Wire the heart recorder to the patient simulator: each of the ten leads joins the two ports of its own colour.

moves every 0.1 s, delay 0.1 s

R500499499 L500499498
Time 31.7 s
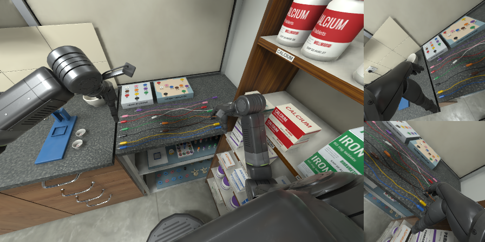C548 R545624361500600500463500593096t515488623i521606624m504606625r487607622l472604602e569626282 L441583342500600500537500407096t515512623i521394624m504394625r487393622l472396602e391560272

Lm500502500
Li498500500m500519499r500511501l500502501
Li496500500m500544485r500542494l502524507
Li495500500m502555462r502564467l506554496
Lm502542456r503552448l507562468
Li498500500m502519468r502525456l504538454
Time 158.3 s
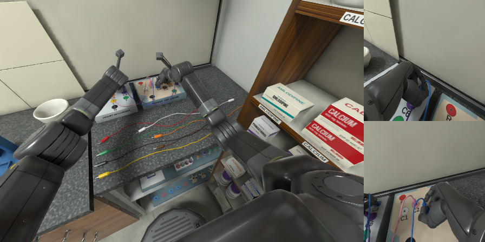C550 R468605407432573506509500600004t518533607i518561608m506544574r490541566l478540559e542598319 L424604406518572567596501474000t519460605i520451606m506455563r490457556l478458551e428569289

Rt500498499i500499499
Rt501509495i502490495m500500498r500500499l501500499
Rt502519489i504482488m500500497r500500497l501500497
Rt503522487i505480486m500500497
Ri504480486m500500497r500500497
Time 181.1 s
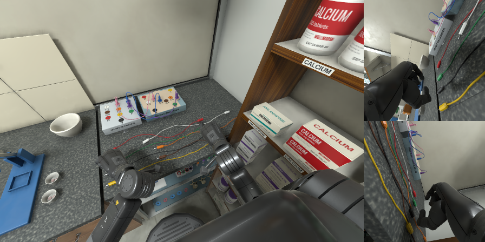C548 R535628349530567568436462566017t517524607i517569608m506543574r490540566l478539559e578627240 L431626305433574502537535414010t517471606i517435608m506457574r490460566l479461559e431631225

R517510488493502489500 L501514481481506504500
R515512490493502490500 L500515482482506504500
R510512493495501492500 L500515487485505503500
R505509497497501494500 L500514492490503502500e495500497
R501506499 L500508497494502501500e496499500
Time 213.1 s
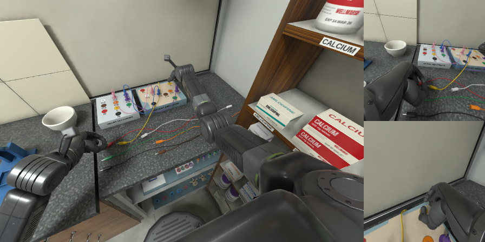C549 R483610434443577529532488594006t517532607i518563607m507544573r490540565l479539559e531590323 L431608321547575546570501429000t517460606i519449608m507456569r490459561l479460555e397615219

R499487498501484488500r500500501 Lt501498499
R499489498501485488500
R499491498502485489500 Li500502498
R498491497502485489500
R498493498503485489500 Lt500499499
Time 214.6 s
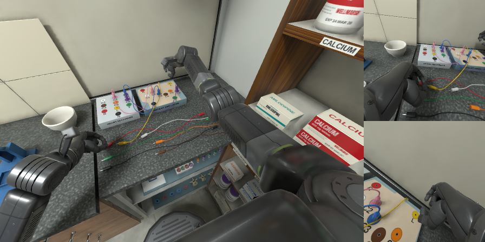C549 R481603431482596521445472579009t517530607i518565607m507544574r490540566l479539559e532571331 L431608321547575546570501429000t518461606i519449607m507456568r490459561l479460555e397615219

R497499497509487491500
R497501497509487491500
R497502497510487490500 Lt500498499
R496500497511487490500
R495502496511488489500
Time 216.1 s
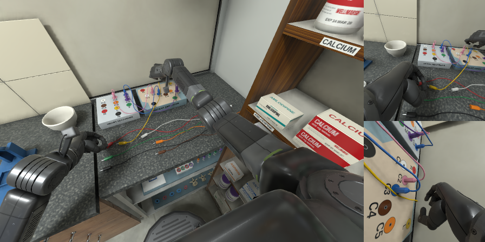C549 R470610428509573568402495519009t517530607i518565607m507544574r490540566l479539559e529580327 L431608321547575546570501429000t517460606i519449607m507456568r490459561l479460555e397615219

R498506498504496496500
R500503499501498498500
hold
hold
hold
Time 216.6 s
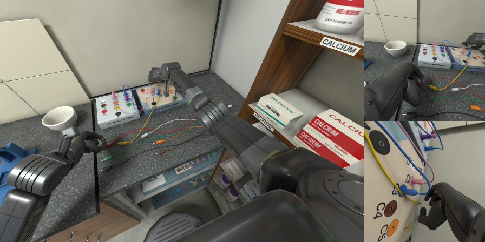C549 R468613428511570571401500514009t517530607i518565607m507544574r490540566l479539559e528581326 L431608321547575546570501429000t517460606i519449607m507456568r490459561l479460555e397615219

hold
hold
R503498500
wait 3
R501503499
R501508499
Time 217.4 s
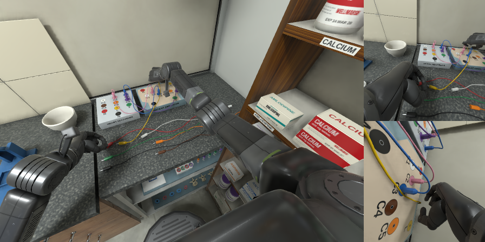C549 R469612428510570571401500515009t517530607i518565607m507544574r490540566l479539559e528581326 L431608321547575546570501429000t517460606i519449607m507456568r490459561l479460555e397615219

R501511499
R501510499t500503500i500498501
R501509499t500505500i500496501
R501507499i500496500
R501503499i500495500
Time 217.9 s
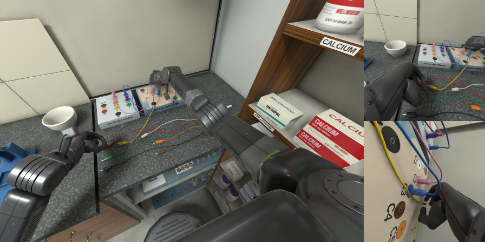C549 R469617428511570571401500515006t517532607i518563608m507544574r490540566l479539559e527582326 L431608321547575546570501429000t517460606i519449607m507456568r490459561l479460555e397615219

Ri501495500
hold
Rt500501500i501494500
Rt500502499i500494499
R501499499t500503500i500494499
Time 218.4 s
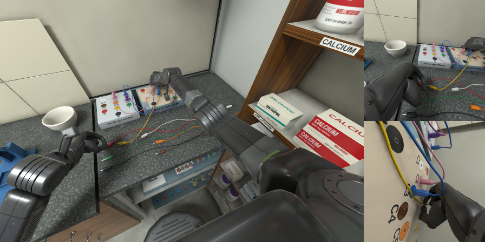C549 R469618428510570571401500515000t517535607i519556609m507544574r490540566l479539559e527582326 L431608321547575546570501429000t517460606i519449607m507456568r490459561l479460555e397615219

R501499499501500500500i501495499
Rt500503500i501495499
Rt500504500i501495498
Rt500505499
Rt500501499i500498498
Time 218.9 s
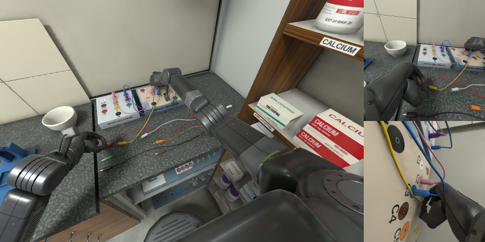C549 R469619428510569571401500515000t517538607i519551609m507544574r490540566l479539559e527582326 L431608321547575546570501429000t517460606i519449607m507456568r490459561l479460555e397615219

Rt501504497i501495496m500500499r500500499l500500499
Rt501506496i502493495m500500497r500500497l500500497
Rt501507496i502492495l501500497
Rm500500497r500500497
Ri499494496m500500497r500500497l501501497
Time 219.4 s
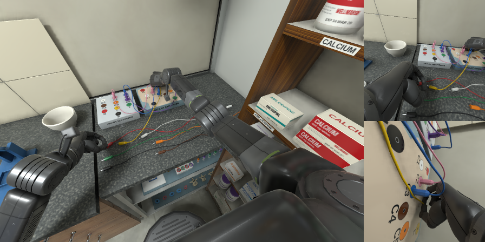C549 R469618428510569571401500515000t518539606i522550608m507544572r490540564l479539557e527582326 L431608321547575546570501429000t517460606i519449607m507456568r490459561l479460555e397615219

Rt500505498i501495497m500500497
Rm500500497r500500497
Rm500500497r500500497l500500498
Rm500500497l500500498
R500496500i501494496m500500497r499501498
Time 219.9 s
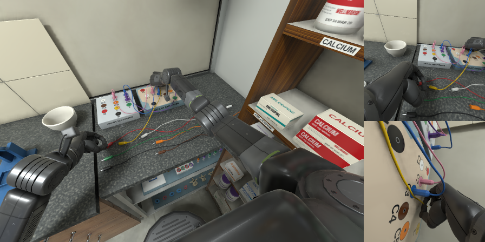C549 R469619428510569571401500515000t518539606i519550608m507544567r491540560l479540554e527582326 L431608321547575546570501429000t517460606i519449607m507456568r490459561l479460555e397615219

R500492502t500506497m500500497r499501498l500501499
R499486505m500501498l500501499
R499481507m500501498r500501499
R497475508l500501499
R497470509r500501499
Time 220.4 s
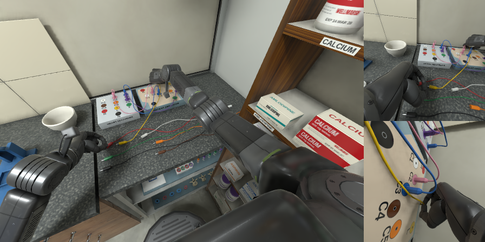C549 R468614430510569571401500515000t518539606i519550608m507545563r490541557l479541552e525577327 L431608321547575546570501429000t517460606i519449607m507456568r490459561l479460555e397615219

R498467507r500501499
R500466504r500501499
R501470501r500502499
R501473501
R501479500
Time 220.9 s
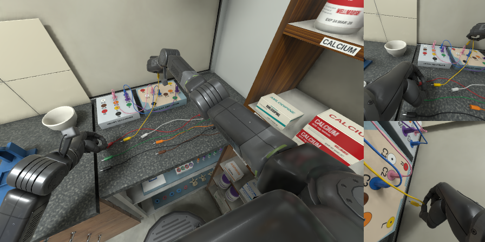C549 R467599434510569571401500514000t518539606i519550608m507545562r490542556l478541551e522564329 L431608321547575546570501429000t517460606i519449607m507456568r490459561l479460555e398615219

R500483499
R501490499
Lt500499499
hold
R501499498
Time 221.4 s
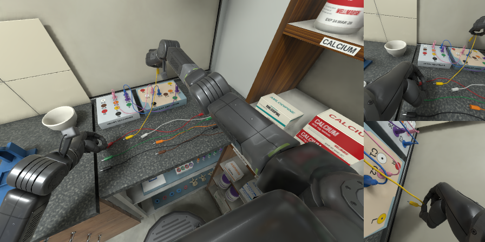C549 R467592434510569571401500514000t518539606i519550608m507545562r490543556l478541551e521560330 L431608321547575546570501429000t517460606i519449607m507456568r490459561l479460555e397615219

hold
hold
hold
R504497498501502501500
R507495494503504502500
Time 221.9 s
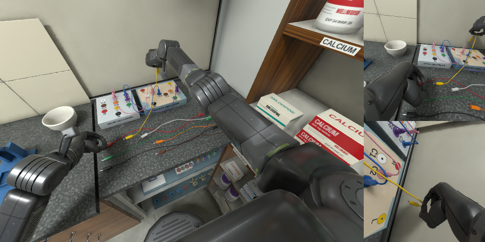C549 R467592434510569571401500515000t518539606i519550608m507545562r490543556l478541551e522560330 L431608321547575546570501429000t517461606i519449607m507456568r490459561l479460555e397615219

R511496489505505503500
R513495487508507504500e528543497
R515495487510509505500
R516493486512510506500
R518493483513512507500 Lt501498499
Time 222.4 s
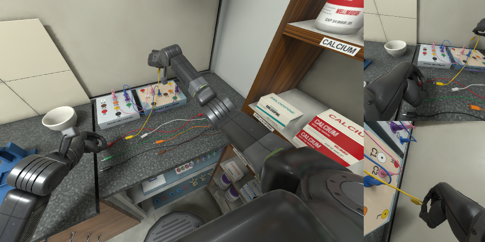C549 R472590430515562577403492525000t518539606i519550608m507545562r490543556l478541551e533580328 L431609321547575546570501429000t517461606i519449607m507456568r490459561l479460555e397615219

R520491481513513508500
R523490476511514508500
R526489471509515507500 Lt500498499
R529492464505516507500e512530479
R530497460501517506500e514524482
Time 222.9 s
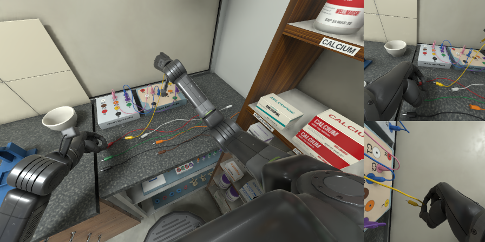C549 R483586419526549583413474543000t518539606i519550608m507545562r490543556l478541551e542599319 L431609321547575546570501429000t518461606i519449607m507456568r490459561l479460555e397615219

R530505461497516504500e511521483
R528512464494514503500e506519483
R524515471492512501500
R520514477492509500500
R515511485493506500500
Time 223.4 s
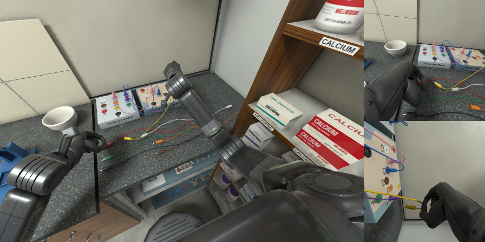C549 R498589401542555572429470564000t518539606i519550608m507545562r490543556l478541551e547610310 L430608321547575546570501429000t517461606i519449607m507456568r490459561l479460555e397615220

R511508490495504500500
R506504495
hold
hold
hold
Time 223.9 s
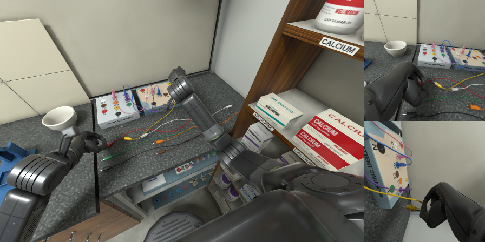C549 R503593396546560565434475570000t518539606i519550608m507545562r490543556l478541551e548613308 L430608321547575546570501429000t517461606i519449607m507456568r490459561l479460555e397615220

hold
R500499499
hold
R500499500
R500499500
hold
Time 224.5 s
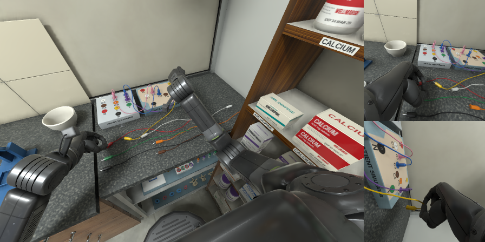C549 R503593396547560565433475570000t518539606i519550608m507545562r490543556l478541551e548612308 L430608321547575546570501429000t517461606i519449607m507456568r490459561l479460555e397615220

hold
Re495502497
Re486506491
Re478509486
Re476509485
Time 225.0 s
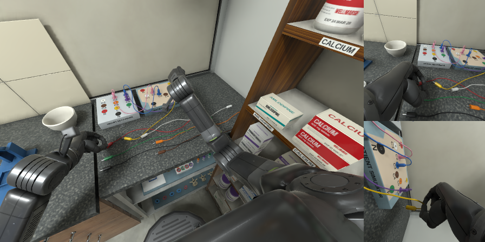C549 R503593396546560565433475570000t518539606i519550608m507545562r490543556l478541551e545614306 L430609321547575546570501429000t517461606i519449607m507456568r490459561l479460555e397615220

hold
hold
hold
R505503498498501499500e506499502
R510507495496501499500e516498505
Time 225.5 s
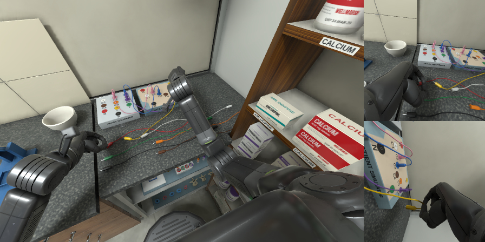C549 R503593396547560565434475570000t518539606i519550608m507545562r490543556l478541551e539616303 L430608321547575546570501429000t517461606i519449607m507456568r490459561l479460555e397615220

R517511493493502498500e527497509
R523516492491502498500e527498507
R527522493489502496500e521500501
R527527494487502496500
R523528495489502496500
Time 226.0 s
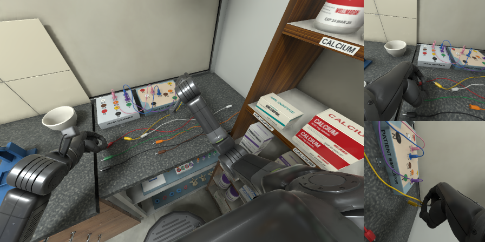C549 R513603392552566554435490575000t518539606i519550608m507545562r490543556l478541551e550615305 L430608321547575547570501429000t517461606i519449607m507456568r490459561l479460555e397615220

R516526497492501497500
R509521498495501498500
R505514499
R501510498
R499509498 Lt500497499i500503499
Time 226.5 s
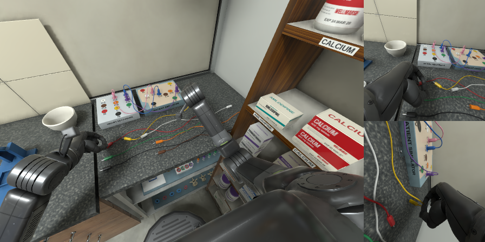C549 R519614391555569546436500577000t518539606i519550608m507545562r490543556l478541551e554617302 L430609321547575546570501429000t517461606i519449607m507456568r490459561l479460555e397615220

R496510497
R494511495 Li500502499
R491512493 Lt501498499
R488512491
R485512489
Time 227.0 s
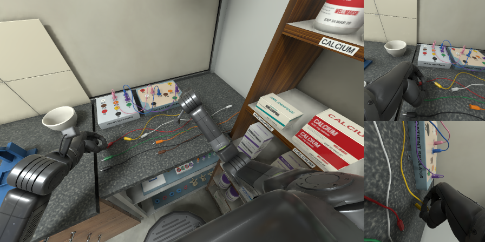C549 R516620389555569546436500577000t518539606i519550608m507545562r490543556l478541551e553619299 L430609321547575546570501429000t517460606i519449608m507456568r490459561l479460555e397615220

R484511488 Lt500498499
R484510489e498502497
R486508490e504499502
R490506492e503499502
R491506493
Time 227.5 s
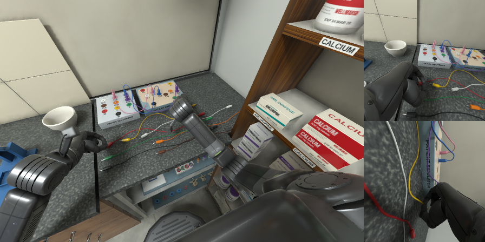C549 R509625383555569546436500577000t518539606i519550608m507545562r490543556l478541551e552621297 L430609321547575546570501429000t517460606i519449608m507456568r490459561l479460555e397615220

R492505494 Li501501499
R494503495
R497501497
hold
hold
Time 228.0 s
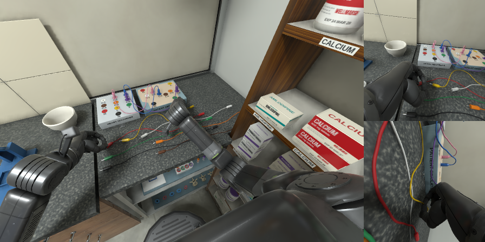C549 R505627381555569546436500577000t518539606i519550608m507545562r490543556l478541551e551621296 L431608321547575547570501429000t517460606i520449607m507456568r490459561l479460555e397615220

hold
R498500496500502500500e499499501 L500499500500502503500t500500499i500500499
R494501491500503500500e498499502 L499499500500504507500t500505501i499495501m500500502r500500502l500500502
R491501487500503500500e500499502 L496500499501507511500t500510501i499488501m499500505r500500503l500500503
R490501484 L495501499503509514500t500511502i497487501m499500506r500499503
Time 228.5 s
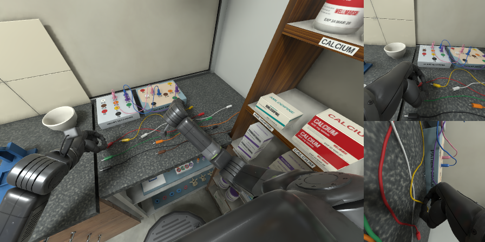C549 R504628379556569545438500579000t518539606i519550608m507545562r490543556l478541551e550621296 L430609321544578545567505426000t517463606i520446608m507456569r490459562l478460556e396614220

R490501482e502500501 L494501499504509516500i498491500r500500502
R490501482e505498503 L495501499504509517500t500503500r500500502l500500501
R493500486t500502499i500499498m500500502r500499502l500499501e504498503 L497502500503509517500
R495500491t500495501i499509499m499499507r500499504l501498506 L499503502503508517500r500501501
R498500495t499490500i498515500m499500507r500497508l501498505 L500504503502507517500r500501501l501501501
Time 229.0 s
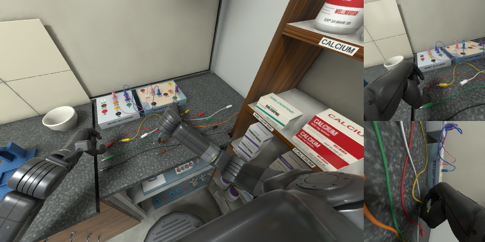C549 R499629371557569544439500579000t518539606i519551607m507545563r490543557l478541551e551621297 L427610321527586544549527417011t517472607i518435608m506456575r490459565l478460559e391610217

Rt499488501i498515500m500499509r500499505l500499504 L501503503502507518500
Rt500492501i499509501 L503503504501506519500
R501497500t500497500i500503500m500499504r500500502l500500502 L505504505501505519500
R501493500 L507504507500505518500
R501488501i500499500 L508505507499504518500
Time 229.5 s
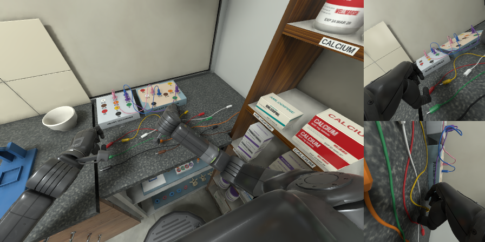C549 R499628370557569544439500579012t517528606i518566607m506543574r490541563l478539557e551621296 L427613323503590544529542414011t517472607i518435608m506456575r490460566l479461560e390608220

R505484504501500500500r500500502l500500502 L509505508499503519500
R511483511502500500500 L510505509499503519500t500499500
R521489522504501501500 L511505509498503519500
R528497531505501501500 L511505510498502519500
R526506527504501501500 L512506511497501519500e511502525
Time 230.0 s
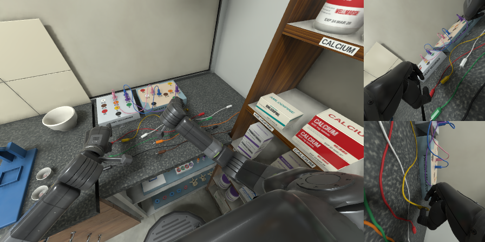C549 R504622376557568546440496580011t517528606i518566608m506543574r490541566l478539560e553619299 L430616328475587542509545411010t517471607i518435608m506456575r490460566l479461560e394610229

R519510519503501501500l501500500 L513505511496501519500
R509508508 L512505511494500518500
L510505510493498517500
L509506510491496515500
L508506509490496514500
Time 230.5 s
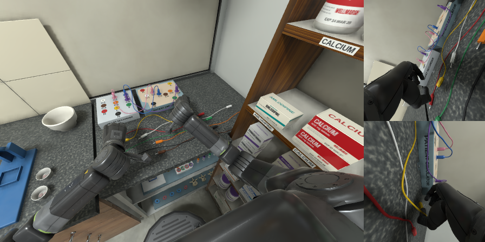C549 R510625383557567548440493580011t517528606i518566608m506543574r490541566l479539560e559618299 L434619333448578534496537407010t517471607i518435608m506456575r490460566l479461560e401611242

L506505508488495512500
L504505507487494511500
L503506506487493510500
L503508505487494509500
L502508503490496507500
